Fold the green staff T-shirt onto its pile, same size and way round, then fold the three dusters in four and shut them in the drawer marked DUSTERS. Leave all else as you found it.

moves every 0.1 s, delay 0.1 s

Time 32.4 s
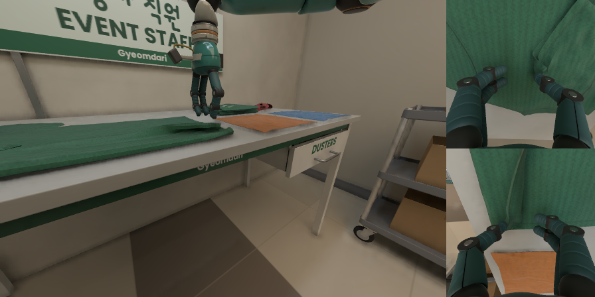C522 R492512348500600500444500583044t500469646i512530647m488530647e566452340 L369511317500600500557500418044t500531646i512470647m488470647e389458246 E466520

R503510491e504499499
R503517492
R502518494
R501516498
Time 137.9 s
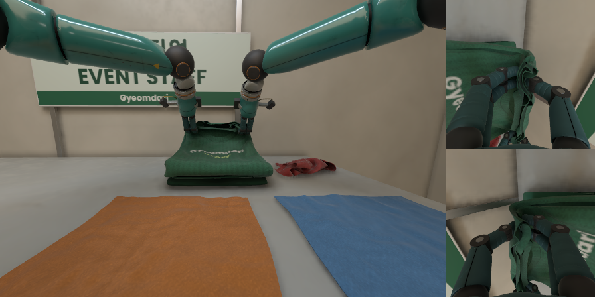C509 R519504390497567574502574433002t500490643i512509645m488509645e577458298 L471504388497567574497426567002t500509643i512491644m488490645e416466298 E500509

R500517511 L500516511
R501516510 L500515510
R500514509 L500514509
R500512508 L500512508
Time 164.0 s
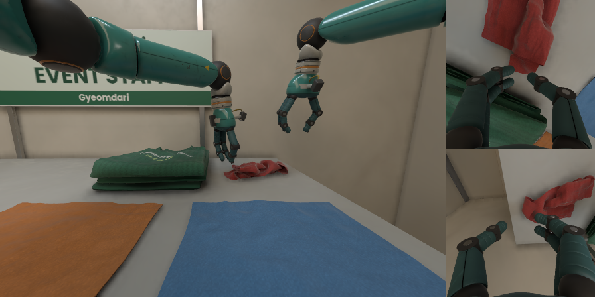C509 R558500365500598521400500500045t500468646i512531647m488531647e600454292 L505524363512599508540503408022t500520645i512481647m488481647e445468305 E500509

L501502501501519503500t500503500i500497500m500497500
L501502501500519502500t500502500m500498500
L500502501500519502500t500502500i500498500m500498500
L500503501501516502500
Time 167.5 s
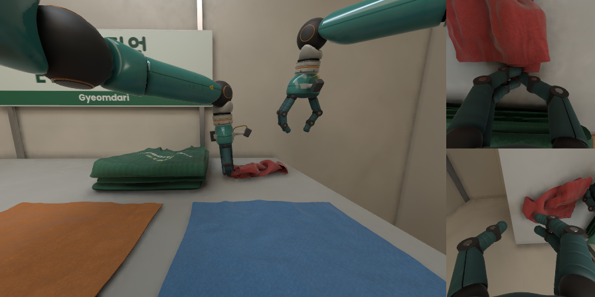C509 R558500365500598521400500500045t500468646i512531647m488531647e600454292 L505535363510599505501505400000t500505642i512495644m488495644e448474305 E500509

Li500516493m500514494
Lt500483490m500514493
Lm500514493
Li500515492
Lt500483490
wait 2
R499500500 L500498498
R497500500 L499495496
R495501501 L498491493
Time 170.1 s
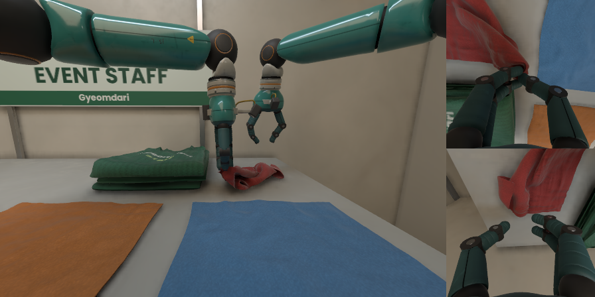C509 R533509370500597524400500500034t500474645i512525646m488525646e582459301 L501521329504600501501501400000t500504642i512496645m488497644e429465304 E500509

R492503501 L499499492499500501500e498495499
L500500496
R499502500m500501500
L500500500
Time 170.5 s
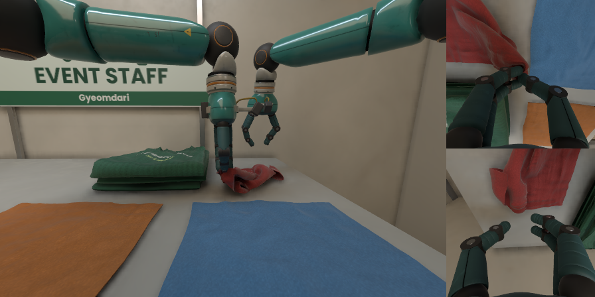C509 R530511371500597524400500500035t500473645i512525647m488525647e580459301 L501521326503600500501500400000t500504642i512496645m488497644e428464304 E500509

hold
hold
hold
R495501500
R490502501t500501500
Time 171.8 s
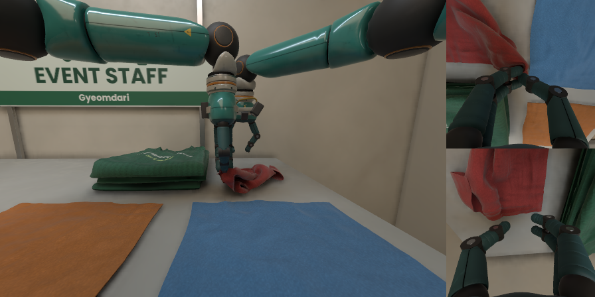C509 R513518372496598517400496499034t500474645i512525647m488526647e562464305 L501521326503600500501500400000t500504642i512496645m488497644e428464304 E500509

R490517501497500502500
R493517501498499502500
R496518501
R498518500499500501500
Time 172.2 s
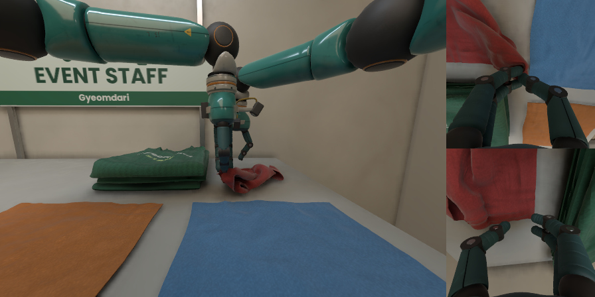C509 R509525373493599513400493499034t500474645i512525647m488526647e557469305 L501521326503600500501500400000t500504642i512496645m488497644e428464304 E500509

R500519499
R500517500
R500514501
R500510500
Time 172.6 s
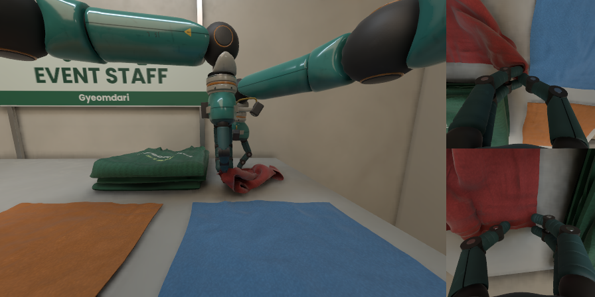C509 R508533372492599512400493499034t500474645i512525647m488526647e556473305 L501521326503600500501500400000t500504642i512496645m488497644e428464304 E500509

hold
R500503500
hold
hold
Ri500498500m500499500
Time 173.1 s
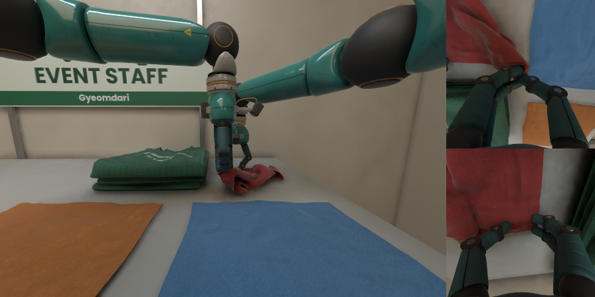C509 R509534373493599512400493499034t500475645i512525647m488526647e556473305 L501521326503600500501500400000t500504642i512496645m488497644e428464304 E500509

Rt500504499i500495498m500495499
Rt500509498i500491498m500491498
R499502500t500513496i500489497m500490497
Rt500509498i500492498m500493498
Rt500507499i500494499m500494499 L500500500
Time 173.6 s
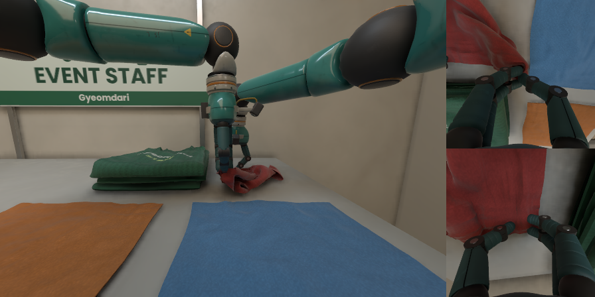C509 R508535373493599512400493499013t500486642i512515644m488516644e556474305 L501521326503600500501500400000t500504642i512496645m488497644e428464304 E500509

Rt500503500
Rt500492503i500506502m500505502
Rt500493503i500505502m500505502
Rm500504502
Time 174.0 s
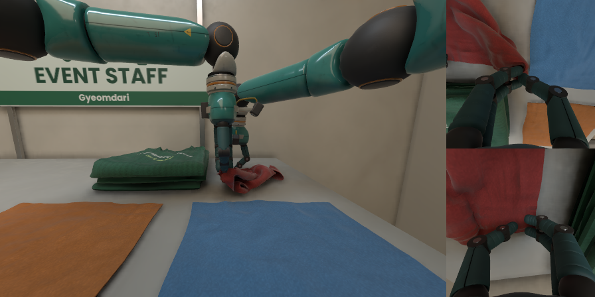C509 R508534373492599512400493499016t500484644i512516645m488517646e556474305 L501521326503600500501500400000t500504642i512496645m488497644e428464304 E500509

Rt500500502i500500501m500499501
Rt500506499i500495499m500495499
Rt500515494i500487496m500487495
R500502500t500519491i500484494m500484494
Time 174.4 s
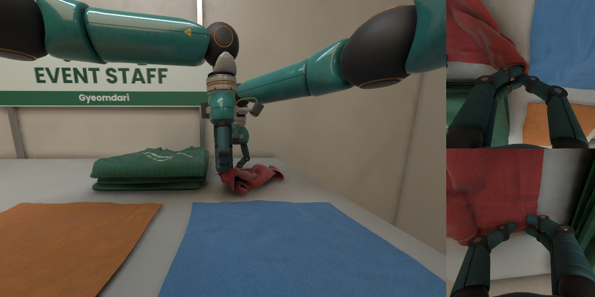C509 R508535373493599512400493499006t500489643i512512645m488513645e556474305 L501521326503600500501500400000t500504642i512496645m488497644e428464304 E500509

Rt500513494i500489496m500489496
Rt500504499i500495499m500495499
Rt500501501m500498501
hold
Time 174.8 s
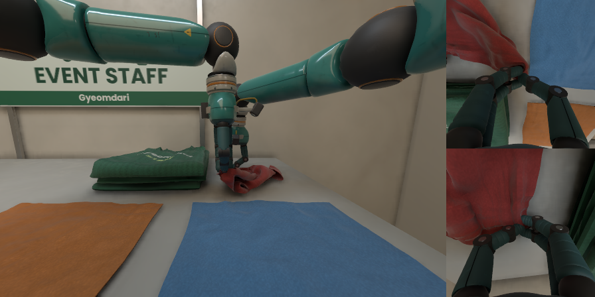C509 R508535373492599512400493499000t500497640i512505643m488505644e556474305 L501521326503600500501500400000t500504642i512496645m488497644e428464304 E500509

Rt500504499i500494498m500496499
Rm500495498
Rt500507497i500492497m500493497
R500501500t500513493i500488495m500488494
R500501500t500514493i500488495m500487494
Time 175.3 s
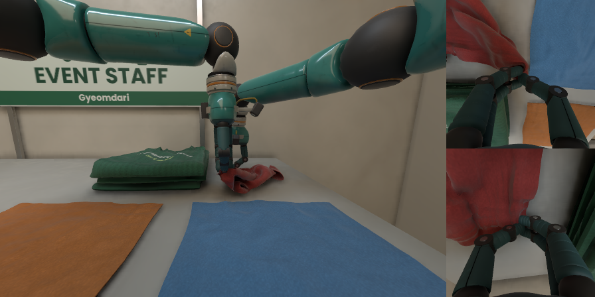C509 R508535372493599512400493499000t500499640i512502643m488504643e556474305 L501521326503600500501500400000t500504642i512496645m488497644e428464304 E500509

Rt500513493m500487494
Rt500513492i500489494m500487494
Rt500513492i500488494m500486494
hold
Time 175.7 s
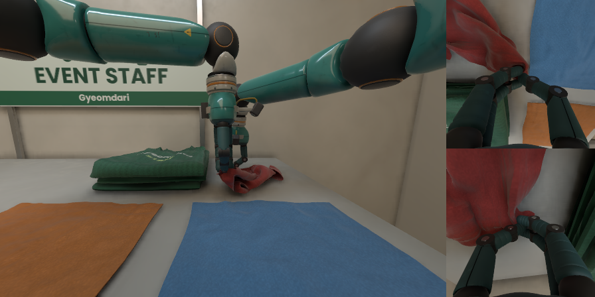C509 R508535373492599512400493499000t500500640i512501643m488503644e556474305 L501521326503600500501500400000t500504642i512496645m488497644e428464304 E500509

Rt500514492
hold
Ri500488494m500486493
hold
R500500500t500515491
R500496500
R500493499i500487494
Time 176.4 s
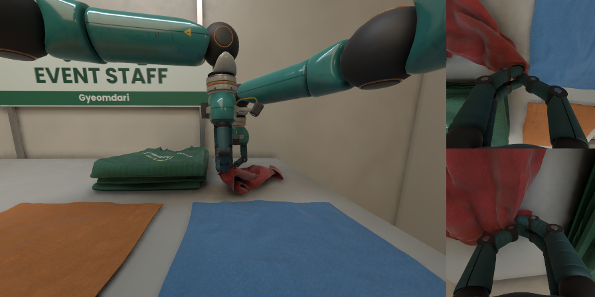C509 R508535372493599512400493499000t500501641i512500643m488502644e556474305 L501521326503600500501500400000t500504642i512496645m488497644e428464304 E500509

R500490499
R500490499m500485492
R500490499i500487493e501491501
R500491499
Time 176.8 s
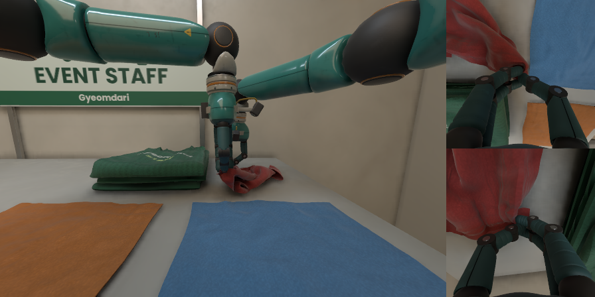C509 R508531372493599512400493499000t500501641i512500644m488502644e557471305 L501521326503600500501500400000t500504642i512496645m488497644e428464304 E500509

R500494499
hold
Rt500516490
hold
R500499500
R502497500500501500500 L500498500
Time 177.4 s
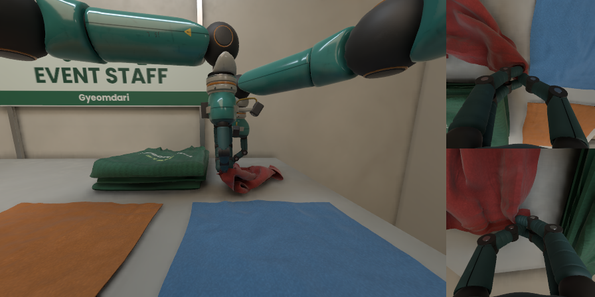C509 R508529372493599512400493499000t500501641i512500644m488502644e558470305 L501521326503600500501500400000t500504642i512496645m488497644e428464304 E500509

R503494500501503500500 L500496501501500500500
R505491500502505500500 L500493502502500500500
R506488500502506500500 L499492502503500501500
R507485499502507500500 L499490502503500501500
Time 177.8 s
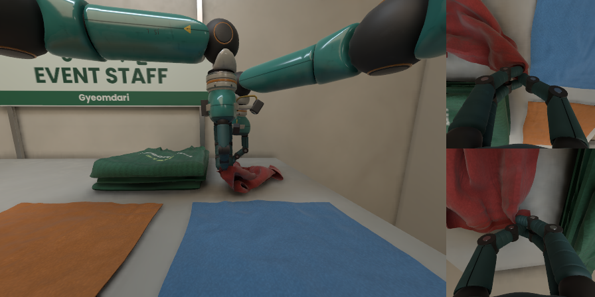C509 R510526372493599515400493504000t500501641i512500644m488502644e561468305 L501519327503600502501502400000t500504642i512496645m488497644e428462304 E500509

R509483498502509500500 L499488502503500501500
R511480498503510500500 L499485503504500501500
R512478497503511500500 L498484504505500501500
R512475497503512500500 L498481504505500501500
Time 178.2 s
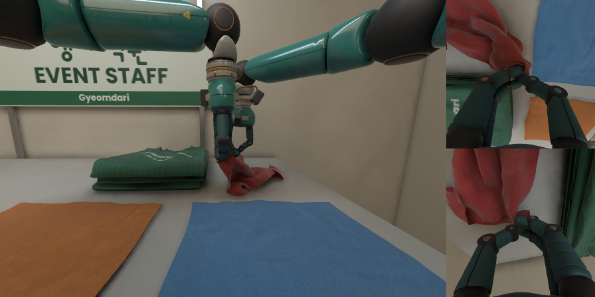C509 R514518371496598519402492517000t500501641i512499644m488502644e568463304 L501513328502600507501507400000t500504642i512496645m488497644e428459303 E500509

R513473496504514500500 L497479504505500502500
R515472495504514501500e518480495 L497478504505500502500
R516472495504514503500e520482494 L497477505506500501500
R516472494505514504500 L496476505506500500500
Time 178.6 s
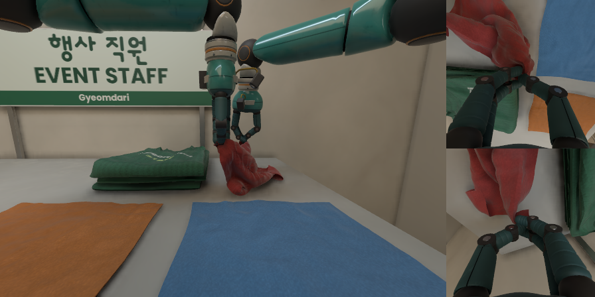C509 R520506369499597525407490536000t500501641i512499644m488502644e575456302 L499504330499599515500515401000t500504642i512496645m488497644e428453302 E500509

R516473493505514505500 L495476504506500500500
R516473492504514505500 L495476504506500500500
R516472491504515505500 L495474504506500500500
R515473490505514505500 L495475504506500500500
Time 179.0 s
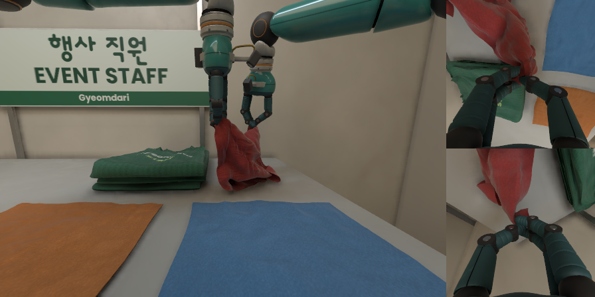C509 R527494366498595533418480554000t500501641i512499643m488502644e585451298 L497493332500597524500524403000t500504642i512496645m488497644e426447301 E500509

R515473489505514505500 L495475504506500500500t500482490
R514474489504514505500 L494475504506500500500
R512474489504514505500e514485489 L494475504506500500500
R510475488505514506500 L493476505507500500500i500516492m500514493
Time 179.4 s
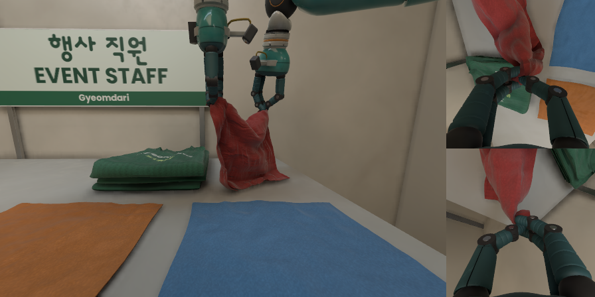C509 R533483362499592540433470568000t500501641i512499643m488502644e593446294 L495482334500594533500533406000t500504642i512496645m488497644e424442298 E500509

R510475486505514507500 L493476505507500500500
R510476486505513507500 L493476505507500500500t500482489
R509477485505513507500 L493476505507500500500
R508477484505513507500 L492477504508500501500
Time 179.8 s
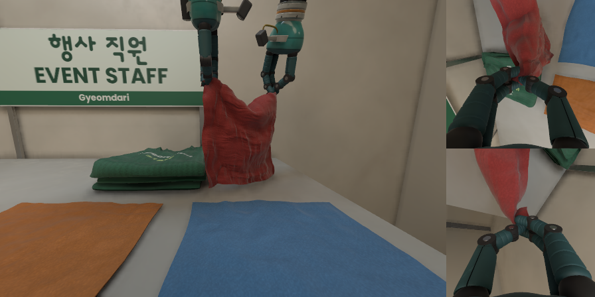C509 R538472356499588547452458577000t500501641i512499643m488502644e599441289 L492472337500591543500543409000t500504642i512496645m488497644e421437296 E500509

R507477484505513507500 L492477503508500501500
R506477483505513507500 L492477502507500500500i500517492
R505477483505512507500 L492477501507500500500
R504479484505511507500 L493479500507500500500
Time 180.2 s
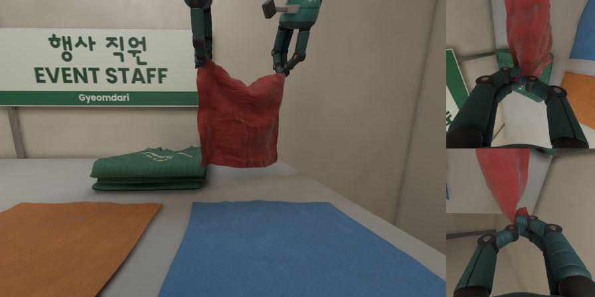C509 R541462349499584555473447581000t500501641i512499643m488502644e604438284 L488461338500585552500552415000t500504642i512496645m488498644e418433293 E500509

R503481485505510507500 L494480499506500500500
R503483486504508506500e507492490 L494482499506499500500i500516491m500514493
R502485487504507505500e505492491 L494485500505500500500t500481489e495491493
R501487489503506505500e504494493 L495488500504500500500
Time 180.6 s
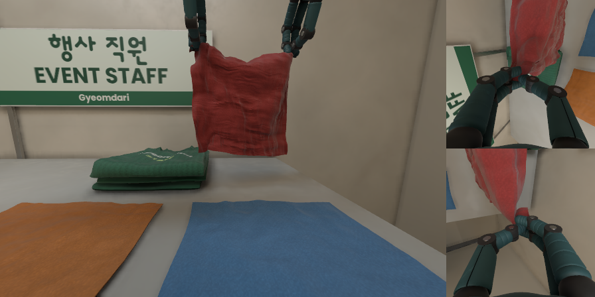C509 R542453342499579561491439579000t500501641i512499643m488502644e607435280 L485452338499579561500561421000t500500641i512496645m488503642e416430290 E500509

R500489491503505504500 L496490500503500500500i500518491
R501492493502504503500 L497492500503500500500
R501494495502503502500 L498494500
R500497497501502501500 L499497499501500500500m500509495
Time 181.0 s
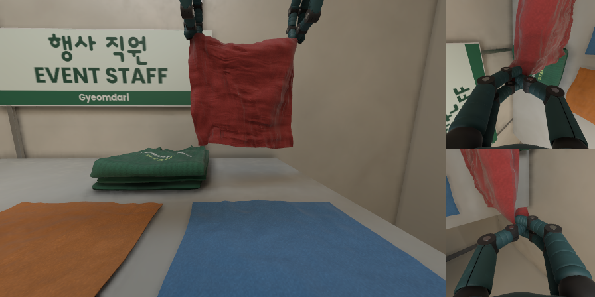C509 R543449339499577564498436577000t500501641i512499643m488502644e608433278 L484449338500577564500564423000t500499640i512497646m488503642e415428289 E500509

R500499499
hold
L500500501
hold
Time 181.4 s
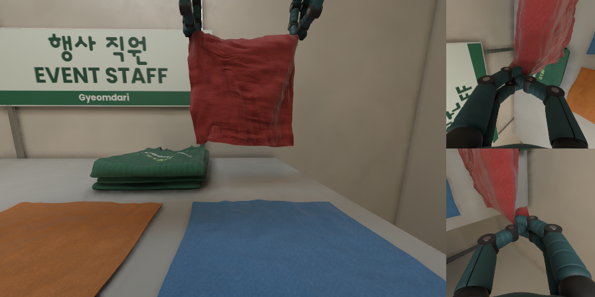C509 R543448338500577564500436577000t500501641i512499643m488502644e608433278 L484448338500577564500564423000t500499641i512497646m488503642e415428289 E500509

L500500500
hold
hold
hold
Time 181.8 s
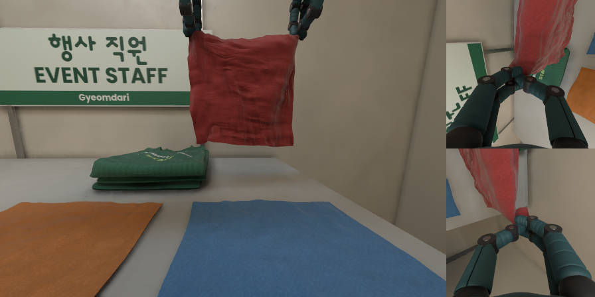C509 R543448338500577564500436577000t500501641i512499643m488502644e608433278 L484448338500577564500564423000t500499641i512497646m488503642e415428289 E500509

hold
hold
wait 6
B499502500
B499504500
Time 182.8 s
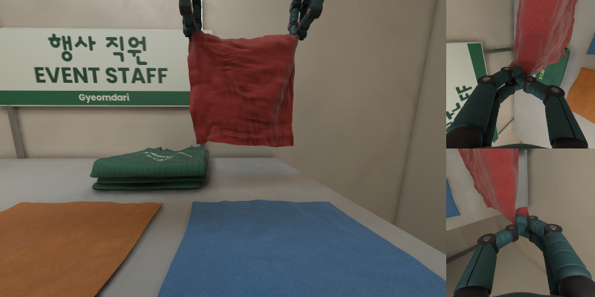C509 R543448338500577564500436577000t500501641i512499643m488502644e607433278 L484448338500577564500564423000t500499641i512497646m488503642e414428289 E500509

B498506500
B497508500
B496510500
B496512500
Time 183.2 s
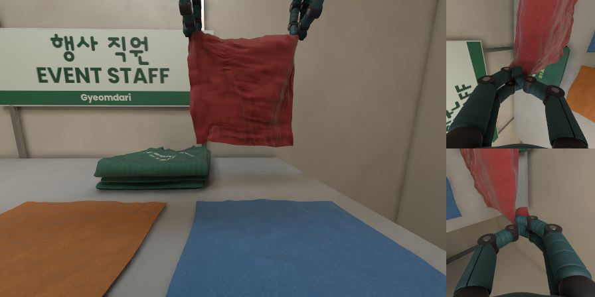C509 R541444341499577564499436577000t500501641i512499643m488502644e606428281 L482444340499577564501564423000t500499641i512497646m488503642e413423290 E500509

B495514500
B494517500
B494519500
B493521500
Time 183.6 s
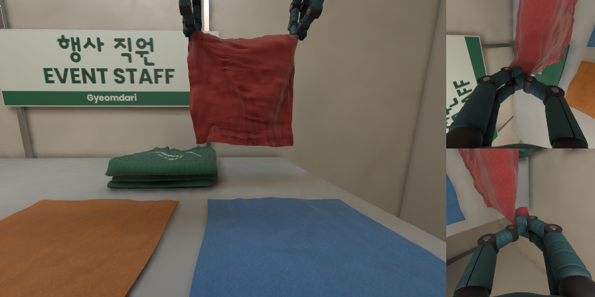C509 R539449337499577564499436577000t500501641i512499643m488502644e604434278 L480449337499577564501564423000t500499641i512497646m488503642e411429287 E500509

B492522500
B492524500
B491526500
B490528500
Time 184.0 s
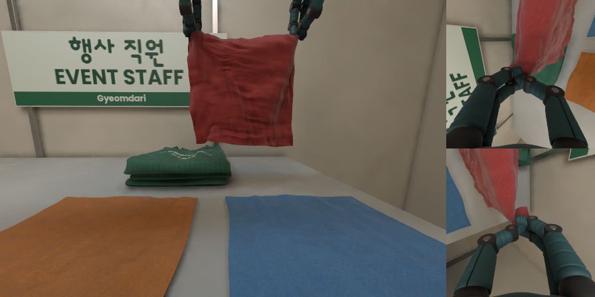C509 R543450341499577564499436577000t500501641i512499643m488502644e607434280 L484450340499577564500564423000t500499641i512497646m488503642e414429290 E500509

B490529500
B490530500
B489532500
B488533500
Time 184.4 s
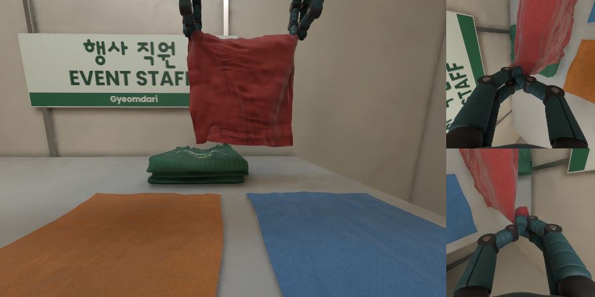C509 R537454336500577564500436577000t500501641i512499643m488502644e600438275 L478454336500577564500564423000t500499641i512497646m488503642e407433286 E500509

B488535500
B487536500
B487537500
B487538500
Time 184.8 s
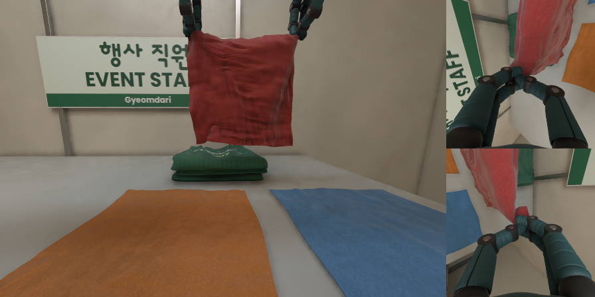C508 R538449339499577564499436577000t500501641i512499643m488502644e602433279 L479449338499577564501564423000t500499641i512497646m488503642e409428288 E500509

B487538500
B486539500
B486539500
B486540500
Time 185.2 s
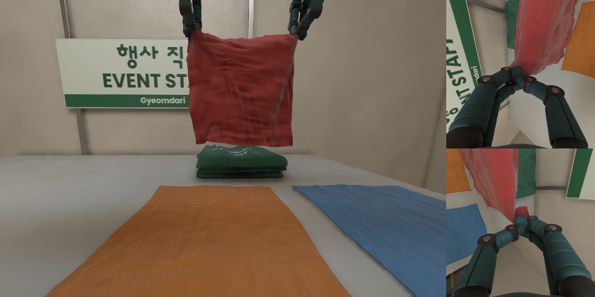C509 R534452336500577564500436577000t500501641i512499643m488502644e597437275 L475452336499577564500564423000t500499641i512497646m488503642e404432286 E500509

B486541500
B486541500
B486541500
B486540500
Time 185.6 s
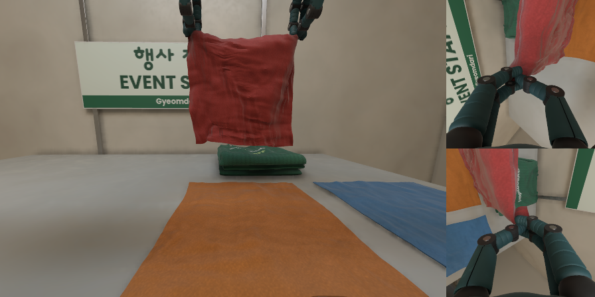C509 R537451340500577564499436577000t500501641i512499643m488502644e601435279 L479451339499577564501564423000t500499641i512497646m488503642e408430289 E500509

B486541500
B486540500
B486540500
B486539500
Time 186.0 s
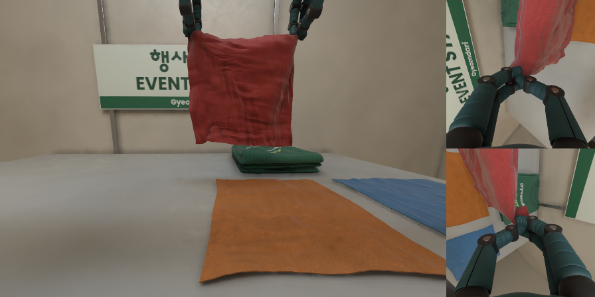C509 R538450337500577564500436577000t500501641i512499643m488502644e601435276 L479450337500577564500564423000t500499641i512497646m488503642e408430287 E500509

B486539500
B487538500
B487537500
B487536500
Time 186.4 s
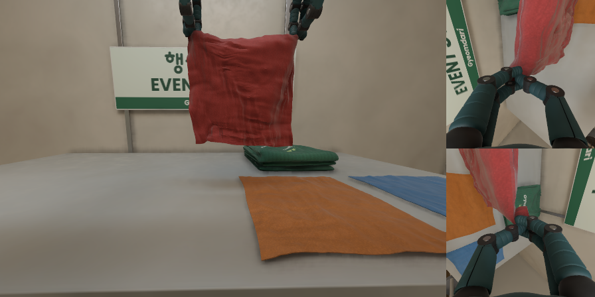C508 R537450338499577564499436577000t500501641i512499643m488502644e601435277 L479450337499577564501564423000t500499641i512497646m488503642e408430287 E500509

B488535500
B489534500
R500500501 B489533500
B489531500
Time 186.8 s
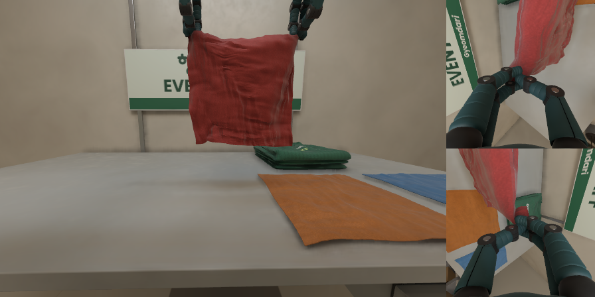C508 R537454337500577564499436577000t500501641i512499643m488502644e601438276 L478454336499577564500564423000t500499641i512497646m488503642e408433286 E500509

B489529500
B490528500
B491526500
B492525500
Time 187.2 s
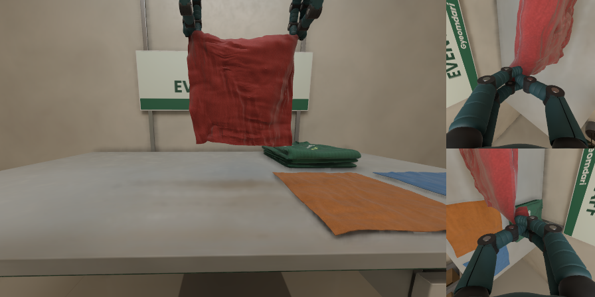C508 R543446341499577564498436577000t500501641i512499643m488502644e608430282 L484445340499577564501564423000t500499641i512497646m488503642e415425289 E500509

B492523500
B493521500
B493519500
B494517500
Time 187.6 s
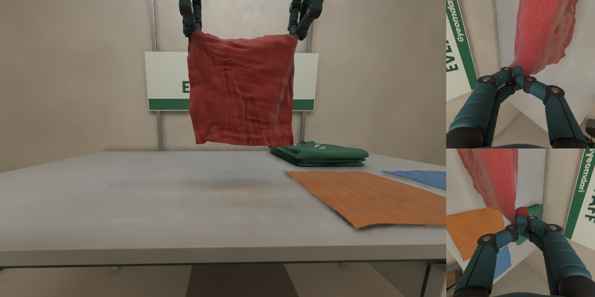C509 R536450337500577564499436577000t500501641i512499643m488502644e601435277 L478450337499577564501564423000t500499641i512497646m488503642e408430287 E500509

B495515500
B496513500
B496511500
B497508500
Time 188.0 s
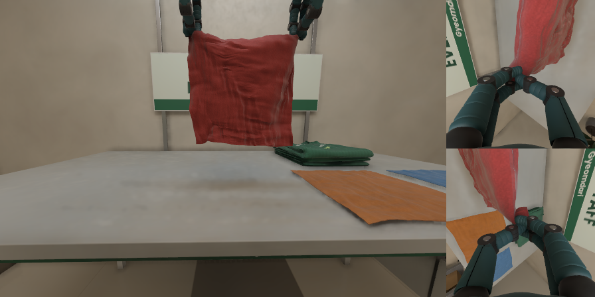C509 R538445336499577564499436577000t500501641i512499643m488502644e604430276 L479445335499577564501564423000t500499641i512497646m488503642e411425285 E500509

B498506500
B498504500
hold
hold
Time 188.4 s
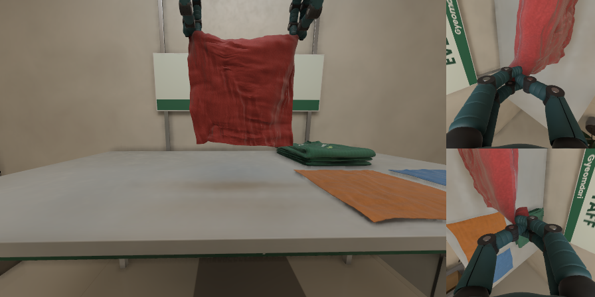C509 R541449345500577564500436577000t500501641i512499643m488502644e606434284 L482449345500577564500564423000t500499641i512497646m488503642e413428296 E500509

hold
hold
hold
hold
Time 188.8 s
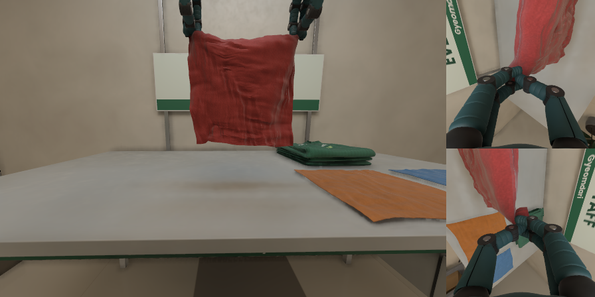C509 R537454339500577564499436577000t500501641i512499643m488502644e602438278 L478454338499577564500564423000t500499641i512497646m488503642e409433289 E500509

hold
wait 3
R497502496 L497502496
R493504491499500500500 L494504491499500500500
R489506486 L490507486
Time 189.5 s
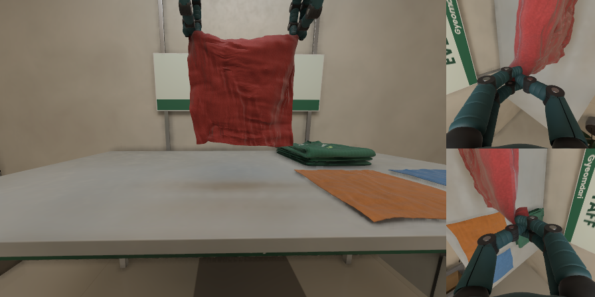C508 R538450338500577564500436577000t500501641i512499643m488502644e603434279 L479450337500577564500564423000t500499641i512497646m488503642e409429289 E500509

R486508481499500500500 L487509482498500500500
R484511477498500500500 L485512478498500500500
R484514475497500500500 L486514475498500500500
R486515474497500500500 L488515474498500500500
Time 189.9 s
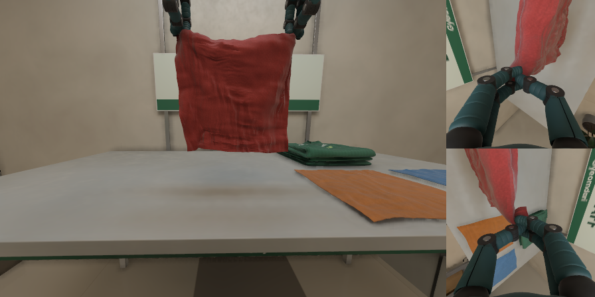C508 R532454329500578562500438578000t500501641i512499643m488502644e601433280 L474455329500578562500562422000t500499641i512497646m488503642e402431286 E500509

R488516474 L490516474497500500500
R492516475498500500500 L493516474497500500500
R495517475497500500500e500497498 L495517475497500500500
R498518475496500500500 L498518475496500500500
